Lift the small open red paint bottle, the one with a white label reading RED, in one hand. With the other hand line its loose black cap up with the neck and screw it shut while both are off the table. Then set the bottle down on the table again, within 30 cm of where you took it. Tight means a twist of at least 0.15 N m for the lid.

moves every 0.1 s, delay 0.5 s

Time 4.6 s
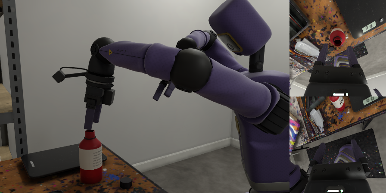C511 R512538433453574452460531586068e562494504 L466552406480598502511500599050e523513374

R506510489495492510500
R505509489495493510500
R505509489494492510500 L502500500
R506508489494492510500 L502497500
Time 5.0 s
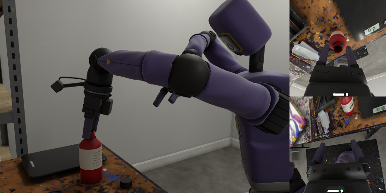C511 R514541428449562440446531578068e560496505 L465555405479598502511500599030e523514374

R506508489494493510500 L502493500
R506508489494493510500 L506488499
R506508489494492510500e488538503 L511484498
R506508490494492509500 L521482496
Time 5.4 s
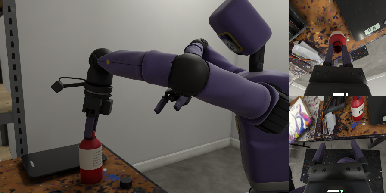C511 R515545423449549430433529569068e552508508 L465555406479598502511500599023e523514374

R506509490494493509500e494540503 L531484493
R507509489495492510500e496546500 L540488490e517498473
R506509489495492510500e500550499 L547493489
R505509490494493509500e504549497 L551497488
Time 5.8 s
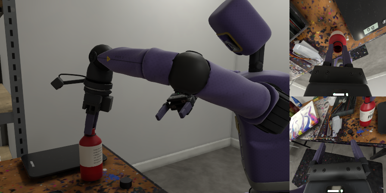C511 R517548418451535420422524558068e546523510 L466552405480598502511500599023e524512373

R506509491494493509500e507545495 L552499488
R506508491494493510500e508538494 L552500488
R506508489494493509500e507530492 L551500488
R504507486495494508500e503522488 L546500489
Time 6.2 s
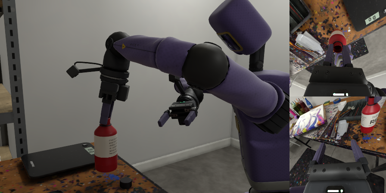C511 R520551413457521412413516546068e544543510 L481545402479598502511500599023e532510361

R501506482496495506500e498516483 L540501491
R497504476497497504500e493513477 L529501494
R495502472e490511471 L518500497
R493502472500500501500e491509470 L509500499
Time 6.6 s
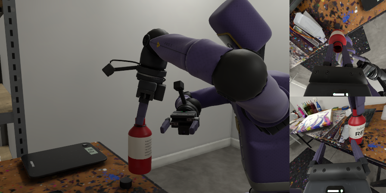C511 R521555408465508407407507535068e547560506 L503545396479598502511500599023e543514348

R493501475e493506472
R496500482500500500500e495503480
R498500489
R500501495
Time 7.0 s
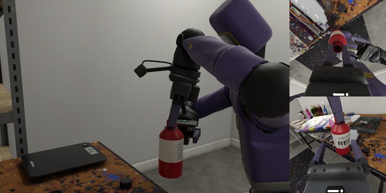C511 R521557398471500404404501529068e545567496 L518545392479598502511500599023e549518343

hold
hold
hold
hold
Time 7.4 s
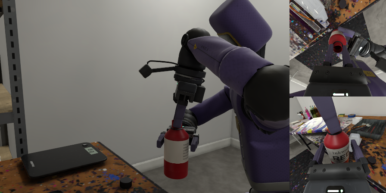C511 R518557388471499404404500529068e543570487 L519545392480598502511500599023e549518343

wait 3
R501500501500500500460
R501500501500500500460
R501501501500500500460
R502501501500500500460
R502501501500500500490
R502500500500500500490 L501499501
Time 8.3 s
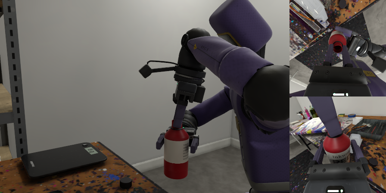C511 R518557388471500404404500529068e543570486 L519545392479598502511500599023e549518343

R501500500500500500490 L501500501500499501527
hold
hold
L501500501500500500500
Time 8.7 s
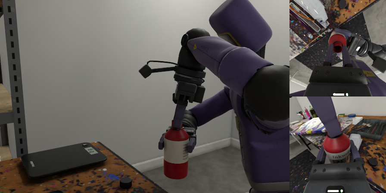C511 R518557388471500404404500529056e543570486 L519545392480598502511500599023e549518343

R502500501
hold
L502499501
L503496501
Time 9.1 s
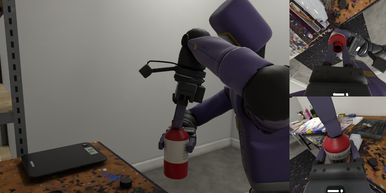C511 R517557388471500404404500529056e543570486 L519545392479598502510500599038e549518343

L503493501
L503489501500499500500
L500489501500496500500
L496494502500493499500
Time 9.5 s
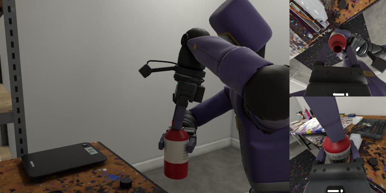C511 R518557388471500404404501529056e543570486 L519544392479598502510500599050e549518343

L491502502501489498500
L486509503501485497500
L483513504501483497500
L482515504502482497500
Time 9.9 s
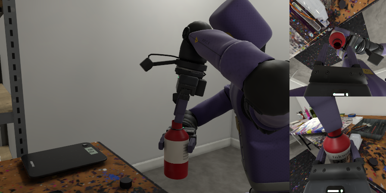C511 R518557388471500404404501529056e543570486 L519540392479598502508500600050e549515344

L481516504502482497500
L481516504502482498500
L482516504501482498500
L482516504501482497500
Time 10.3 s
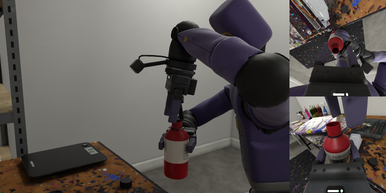C511 R517557388471500404404501529056e543570486 L513543394484599499486499599050e546513347

L482517505502482497500
L482520504502482498500e485505511
L484525504502482498500
L485529504502482497500
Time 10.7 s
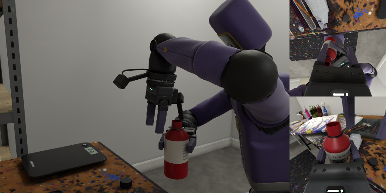C511 R518557388471500404404501529056e543570486 L504550395489599498460498591050e541512351

L487530504501483497500
L489529503501485498500
L491523502501489499500
L495515502501493500500
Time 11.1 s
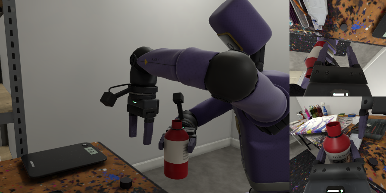C511 R517557388471500404404501529056e543570486 L495559396495600498436498577050e535514355

L498508501501496500500
L500504501
L501502501500499500500
hold
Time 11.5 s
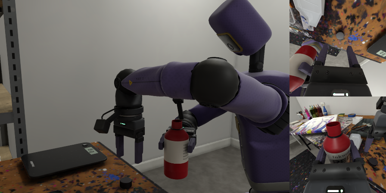C511 R517557388471500404404501529056e543570486 L490570398500600499421501561050e530517359

hold
hold
hold
hold
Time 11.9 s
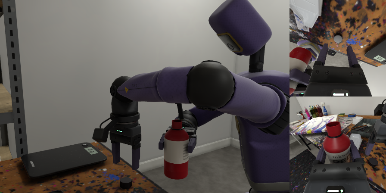C511 R518557388471500404404501529056e543570486 L489573398501600500418501557050e529518360

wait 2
L502504501
L502508500
L501513500500500501500
L501518501
L501521500
L502521500
L502515500
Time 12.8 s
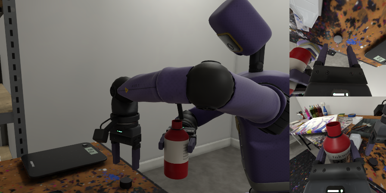C511 R518557388471500404404501529056e543570486 L489574398500600500418501557050e529518360

L501510500e497500504
L501505501
hold
R501500501
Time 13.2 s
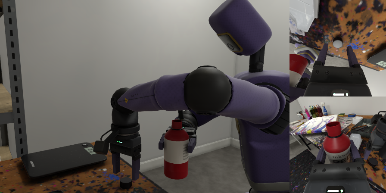C511 R517557388471500404404501529056e543570486 L489582398500600500418500557050e528521360

L501500500500500500472
hold
hold
hold
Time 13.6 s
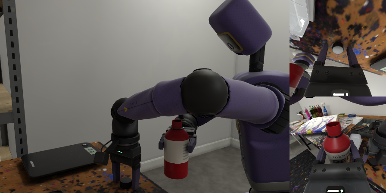C511 R518557388471500404404500529056e543570486 L489585398500600500418500557050e527521361

hold
hold
L502499501
L502496501500500501490
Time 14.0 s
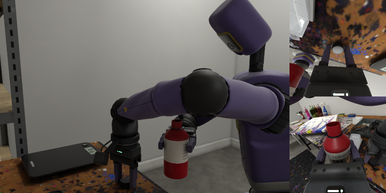C511 R517557388471500404404501529056e543570486 L488585398500600500418500557029e527521361

L502491500
L504481500501498500500
L506470500502495499500
L508461500502492498500
L510455499503490498500
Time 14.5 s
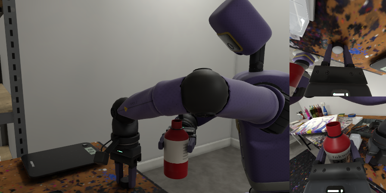C511 R517557388471500404404501529056e543570486 L489584398499600500418500557029e528521360

L512452499504488498500
L514452499504487498500
L518455498504486498500e512491494
L524460496505486498500
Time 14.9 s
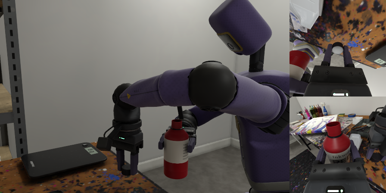C511 R517557388471500404404501529056e543570486 L490572397500600503414499551029e531516358

L533467494505486498500
L539473492505485497500
L539479492504486497500
L535485493503489498500
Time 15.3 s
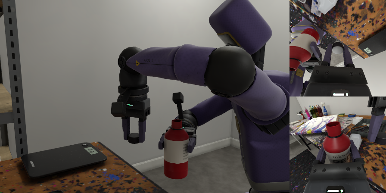C511 R517557388471500404404501529056e543570486 L496551396501600509406498534029e538510355

L526490496502492498500
L516494498502495498500
L508498499
L504500500
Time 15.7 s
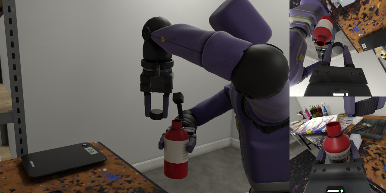C511 R518557388471500404404500529056e543570486 L511538393500598517401498513029e548511347

hold
hold
hold
L502505501
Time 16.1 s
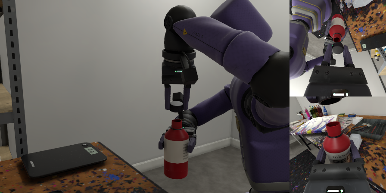C511 R517557388471500404404501529056e543570487 L519535391501598521400500505029e552513344

L502509502
L502511501
L502511501
L502510501
L501508501
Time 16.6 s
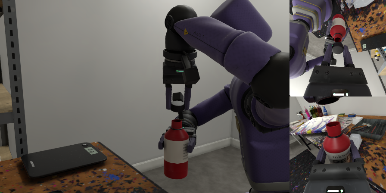C511 R517557388471500404404501529056e543570486 L519535391501598520400500505029e552514344

L501506500
L501505500
L502503502
L502501504
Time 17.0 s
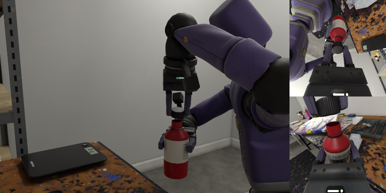C511 R517557388471500404404501529056e543570486 L519540392501598520400500505029e552516342

L502501505
L502502504
L502502503496499500500
L502502503490499500500
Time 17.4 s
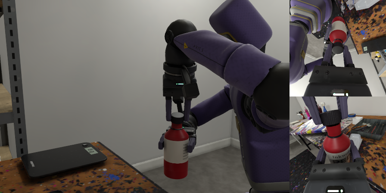C511 R517557388471500404404501529056e543570486 L519542391501598520400500505029e552517342

L502502502488500501500
L501503501489500501500e492489510
L501504500492500500500
L502505499496500500500
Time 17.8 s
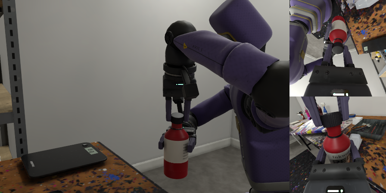C511 R517557388471500404404500529056e543570487 L519542393500598519400500505029e551515343

R502500500
hold
hold
L501501501500514500500
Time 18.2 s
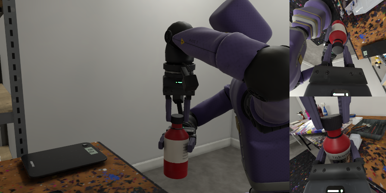C511 R517557388471500404404501529056e543570487 L519543393500600502400500504029e549510347

L501501501500529500500
L502501501500540500500
L502501501500548500500
L501501501500552500500e494506500
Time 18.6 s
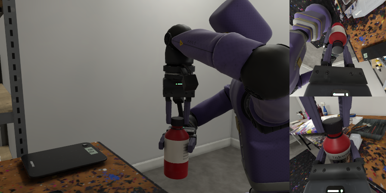C511 R518557388471500404404500529056e543570486 L519544392500600500400500504029e549511347

L501501501501553500500
L502501500501553500500
L502501501501553500500
L502501501500553500500
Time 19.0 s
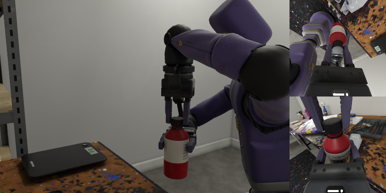C511 R518557388471500404404500529056e543570486 L519544393500600500413500550029e548511347

L502501501501553500500
L502501501501553500500e495506500
L501501501501553500500
L501501501501553500500
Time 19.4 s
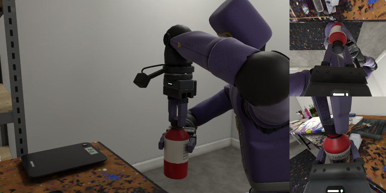C511 R518557388471501404404500529056e543569486 L519544392500600500477500597029e547513346

L502501501501553500500
L502501501501553500500
L502501501501553500500e496504501
L502501501501553500500
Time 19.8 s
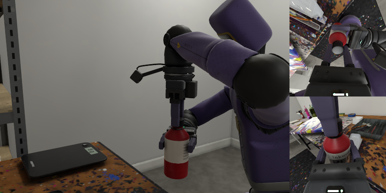C511 R518557388471501404404500529056e543569486 L519544392500600500554500584029e545515346

L502501501500553500500
L502501501500553500500
L501501500500553499500e495505501
L501501500500553499500
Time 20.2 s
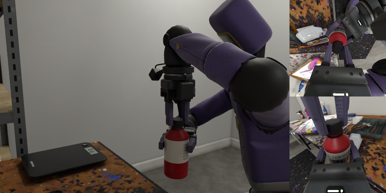C511 R518557388471501404404500529056e543569486 L519544392501600500598500518029e544516346

L501501501500551500500
L502501501500544500500
L502501501500537499500
L502501501500530499500
